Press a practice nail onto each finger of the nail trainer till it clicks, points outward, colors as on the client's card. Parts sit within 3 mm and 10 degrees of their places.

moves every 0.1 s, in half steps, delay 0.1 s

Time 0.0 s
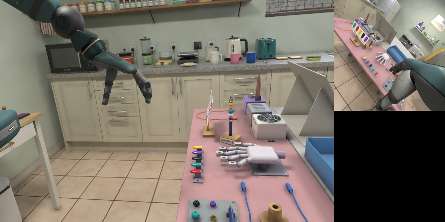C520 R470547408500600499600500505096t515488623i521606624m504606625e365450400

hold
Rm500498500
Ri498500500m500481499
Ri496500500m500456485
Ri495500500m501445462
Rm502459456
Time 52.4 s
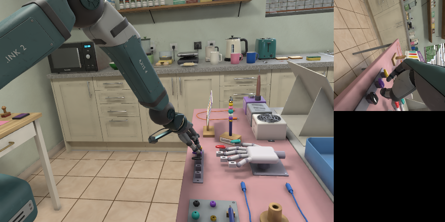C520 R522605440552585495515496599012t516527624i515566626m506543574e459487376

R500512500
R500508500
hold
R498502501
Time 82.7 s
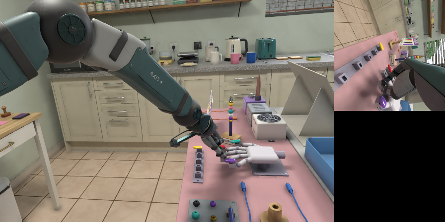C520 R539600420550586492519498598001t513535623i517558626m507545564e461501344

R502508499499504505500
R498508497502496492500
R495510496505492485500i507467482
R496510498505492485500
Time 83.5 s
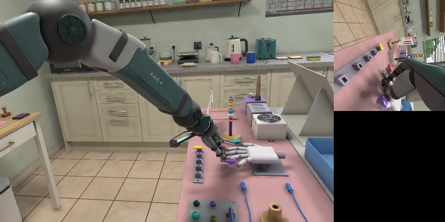C520 R539600420549587492521497598002t514534624i516558625m507545563e461501344

R502510499499504505500
R499512498502496492500
hold
hold
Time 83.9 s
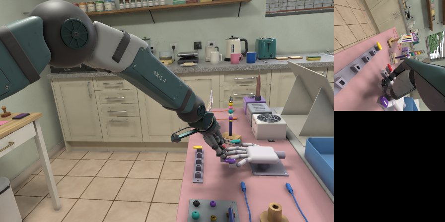C520 R539600420545589491524498597002t514534624i516558625m507545563e462502344

hold
R499512498502496492500t509537481i508464480
R496512498503494486500t509537480i508464479
R499512498501498497500t509538480
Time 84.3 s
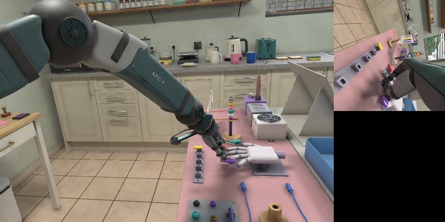C520 R539600420548587492522496598002t515534624i516558625m507545563e462501344

R503512501497506511500
R507512503495510519500
R505514501494510518500
R503514501499504505500
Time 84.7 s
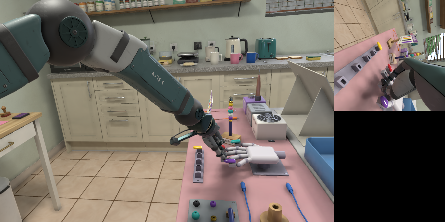C520 R539600420545589491524497597002t516534624i516558625m507545563e462502344

R499516498502496492500
R496518498504492484500
R496518498504492484500
R499518498501498497500
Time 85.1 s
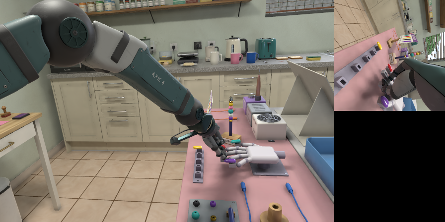C520 R539601420548588493523496597002t516534624i516558625m507545563e462502344

R503516501497506511500
R507516503495510519500
R505518501495510519500
R503518501499504505500
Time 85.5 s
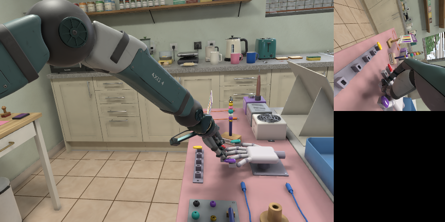C520 R539601420545589492525496597002t516534624i516558625m507545563e462502344

R499520498503496493500
R499520498502494492500t505537481i508462477
hold
hold
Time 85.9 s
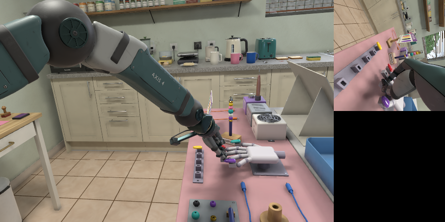C520 R539601420546589493525495597002t515535624i516558625m507545563e462502344

hold
R502510499498498501500t507534483i508464479m500500499
R500508500497498499500t506531485i506467482
R500504500496496498500t506528488i506470485
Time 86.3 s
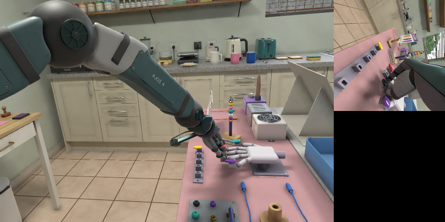C520 R539602420546588492524496597002t514535624i516558625m507545563e462502344

R500500500496496498500t506526489i506472486
R500498500496496498500t505525490i505473487
R500496500497496499500t504524490i505474488
Rt504524491
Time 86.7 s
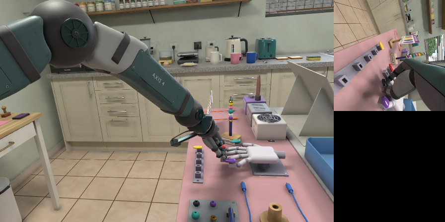C520 R539601420548587491521498598002t515534624i516558626m507545562e462502344

Rt504523491i505475489
R500498500500500500500
Ri505476489
Rt502517494i503482493
Rt501506498i501494498
Rt500499500i500501500
Rt500497500i500503500
Rt500495500i499505500
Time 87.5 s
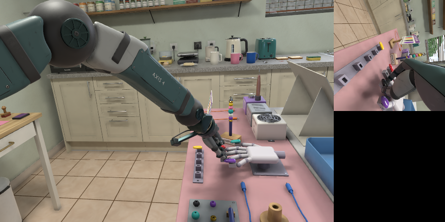C520 R539601420548587491521499598004t515533624i516559626m507545562e462502344

Rt500494500i499507499m500499505
Rt500497500m500499504
Ri500502500m500499507
hold
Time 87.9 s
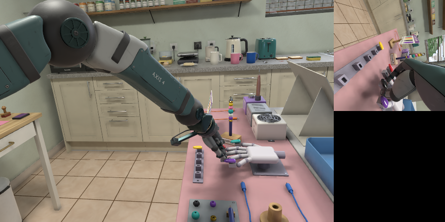C520 R539601420548587491521499598013t515527624i515566625m507544566e462502344

hold
R499498498m499500502
R495482499499498498500m499500502
R482468497m500500502
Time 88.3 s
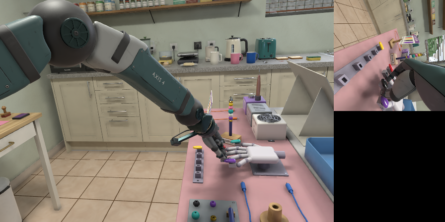C520 R539601420548587491521499598012t515527624i515566626m507543570e462502344

R448474492502494499500m500500502
R419492486503492498500m500500502
R414514487502492499500m500500502
R430528489502494499500m500501502
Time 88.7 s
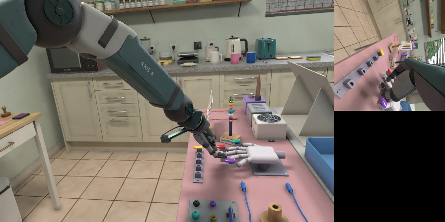C520 R530597418549587494517497599012t515527624i515566626m506543573e457493343

R452528494500496500500
R469520495500496500500
R485510498
hold
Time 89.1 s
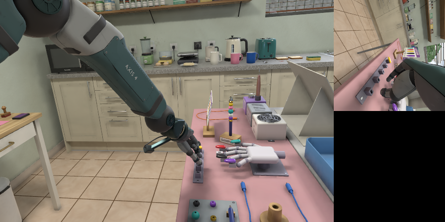C520 R519601417550586496513497599012t515527624i515566626m506544574e454490344

hold
hold
B501500500
B509500500
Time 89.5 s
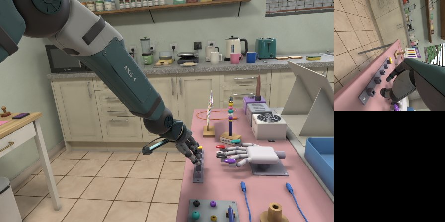C520 R518602416550587496513497599012t515527624i515566626m506544574e454490344

B524500500
B540500500
B552500500
B556500500
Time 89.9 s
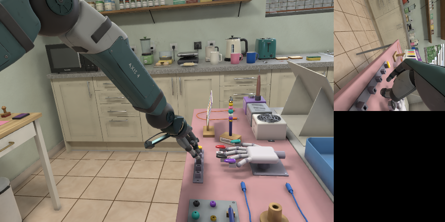C520 R520602428550587496513497599012t515527624i515566626m506544574e455490352

B553500500
B544500500
B530500500
hold
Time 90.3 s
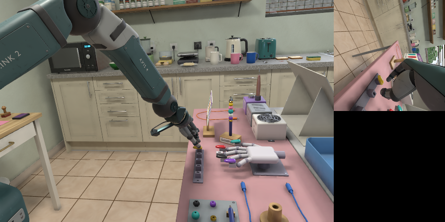C520 R522602448550587496513497599012t515527624i515566626m506544574e457490374

hold
hold
hold
hold
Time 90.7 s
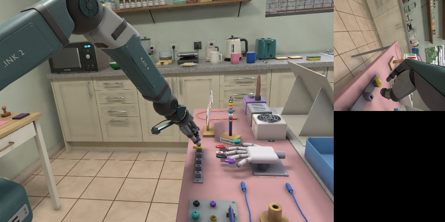C520 R523602449550587496513497599012t515527624i515566626m506544574e458490377

hold
hold
hold
R501502502
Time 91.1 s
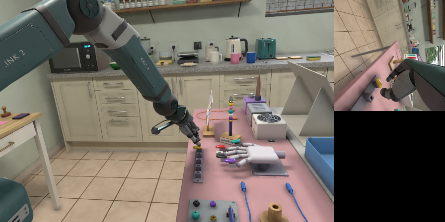C520 R523602449550587496513497599012t515527624i515566626m506544574e458490377

R502508503501502502500
R505516504
R505520504500502504500
R501520502500502504500
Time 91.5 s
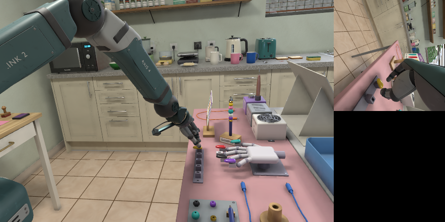C520 R523604450549587496514497599012t515527624i515566626m506544574e458492377

R500516500
R500512500501502502500
R500508500
R500506500
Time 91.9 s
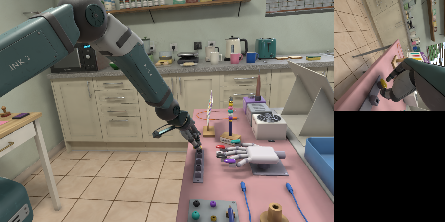C520 R523607450547588495516497599012t515527624i515566626m506544574e459494378

hold
R500502500
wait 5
Rt500504501i500494500
hold
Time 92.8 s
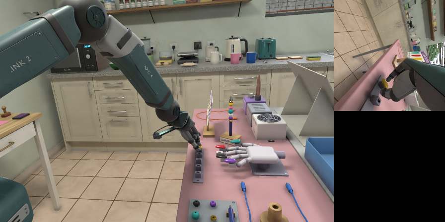C520 R523608450547588495516497599012t515527624i515566626m506544574e460495379

Rt500505500i500494500
Rt500506500i501494500
Rt500506500i501494500
Rt501505498i501494498m500500499
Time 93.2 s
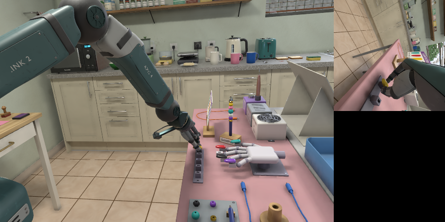C520 R523608450547588495516497599005t515532625i515560626m506544575e460495379

Rt501509497i502490496m500500497
Rt501514495i502486494
Ri502487495m500500497
Rt501515495i502487495m500500497
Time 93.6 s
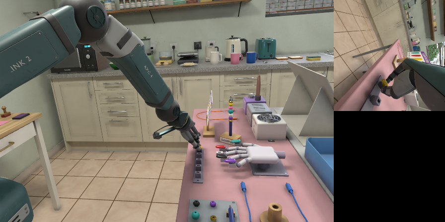C520 R523608450547588495516497599003t515533625i516558625m506544572e460495379

Rm500500497
Rm500500497
hold
Rt502513496i502487496m500500497
R500496500t502512497i502488496m500500497
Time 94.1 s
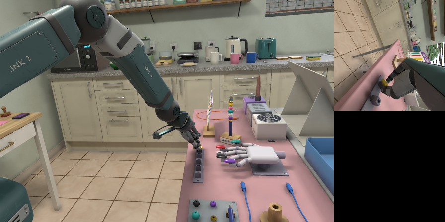C520 R523608450547588495516497599003t515533624i516558625m507544568e460495379

R500494500t502511497m500500497
R500492500t501511497i502489496m500500497
R500490500
R500488500t501511497m500501498
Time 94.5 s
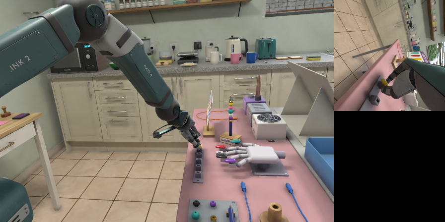C520 R523607450547588495516497599003t515533625i516558626m507544565e459494378

R500480500i501490497
R500472500
R500464500
R500462500
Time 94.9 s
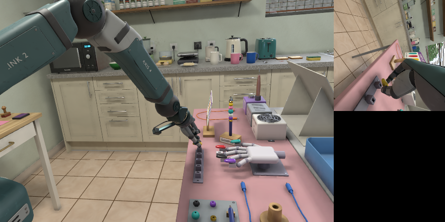C520 R523603450547588496516497599004t515533625i516559626m507545563e458492377

R500464500
R500474500
R500484500
R500494500t501510497
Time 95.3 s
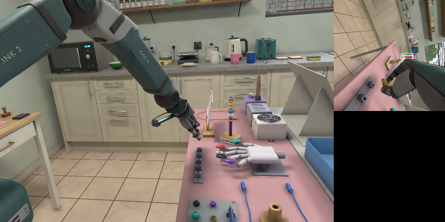C520 R523596450547588496516497599004t515533625i516559626m507545563e457487375

hold
hold
B496500500
B485500500
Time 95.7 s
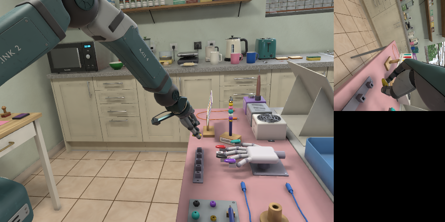C520 R523595450547588495516497599004t515533625i516559626m507545563e457487375

B470500500
B455500499
B444500499
B440500499
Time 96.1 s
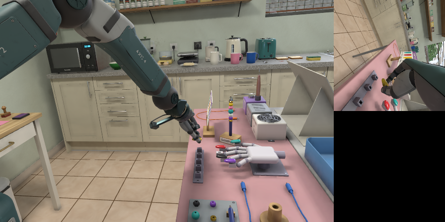C520 R522596440547588495516497599004t515533625i516559626m507545563e455487364

B441500500
B448500500
B459500500
B474500499
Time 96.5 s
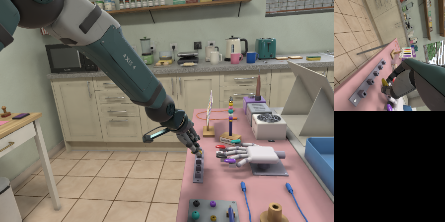C520 R519595416547588496516497599004t515533625i516559626m507545563e452487341

hold
hold
hold
hold
